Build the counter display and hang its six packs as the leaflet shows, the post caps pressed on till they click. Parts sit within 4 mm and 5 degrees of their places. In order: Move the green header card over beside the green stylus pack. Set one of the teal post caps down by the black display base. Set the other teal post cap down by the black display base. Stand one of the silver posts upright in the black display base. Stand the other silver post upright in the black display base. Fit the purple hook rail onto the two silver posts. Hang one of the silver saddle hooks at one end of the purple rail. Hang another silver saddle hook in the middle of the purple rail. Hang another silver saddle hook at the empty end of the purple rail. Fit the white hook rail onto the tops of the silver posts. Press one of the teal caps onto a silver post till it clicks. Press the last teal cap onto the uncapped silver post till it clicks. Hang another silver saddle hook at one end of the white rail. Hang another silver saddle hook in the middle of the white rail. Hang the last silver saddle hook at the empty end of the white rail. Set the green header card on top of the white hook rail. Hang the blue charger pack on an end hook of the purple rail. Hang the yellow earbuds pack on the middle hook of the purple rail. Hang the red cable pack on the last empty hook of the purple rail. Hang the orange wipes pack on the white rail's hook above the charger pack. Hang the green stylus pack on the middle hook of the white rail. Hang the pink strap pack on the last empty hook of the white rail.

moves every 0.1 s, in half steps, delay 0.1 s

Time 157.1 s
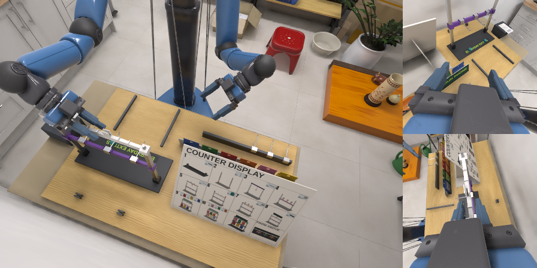C562 R433647327568569475466500406028e408632416 L513664365424556467460500592093e537672450

R500496500
R500484500
R503472501500500500516
R502460506
R501456515
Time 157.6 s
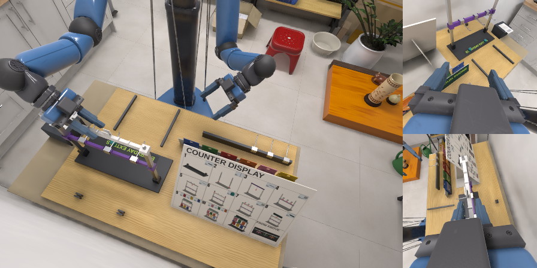C562 R434644327568569475466500406028e408631415 L513664365424556467460500592093e537672450

R499472536499502503500
R498498558497506505500
R495524571499510504500
R490544577501516502500
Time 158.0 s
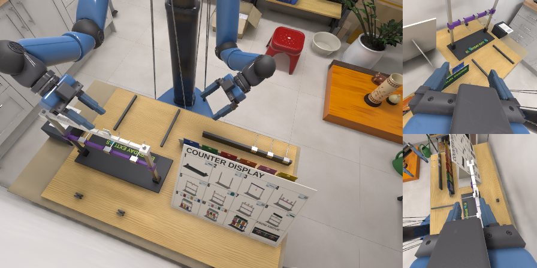C562 R434638334566570473464498407044e409636419 L513664365424556467461500592093e537672450

R489562573500524500500
R487572568500528500500
R488572559500528500500
R491564547500526500500
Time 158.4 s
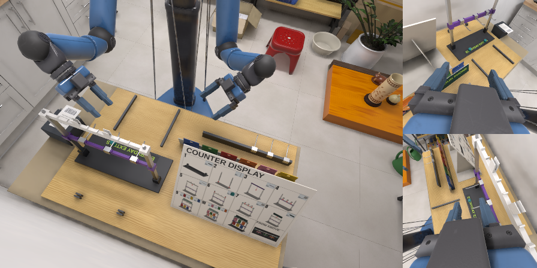C562 R431651350559571462449497414044e411655436 L513664366424556467461500592093e537672450

R493550534501520497500
R492542526501516497500
R489550529500520500500
R486566534500526500500
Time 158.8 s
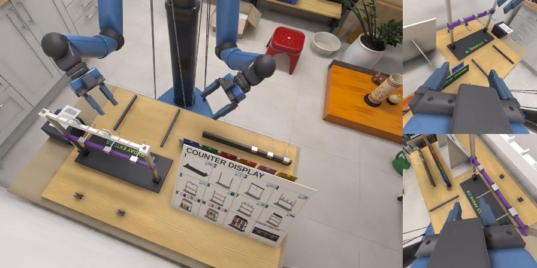C562 R430663358553571453435498424044e414665451 L513664366424556467461500592093e537672450

R481582532501530497500
R477592525499532498500
R472596503500530500500
R470594480502526499500
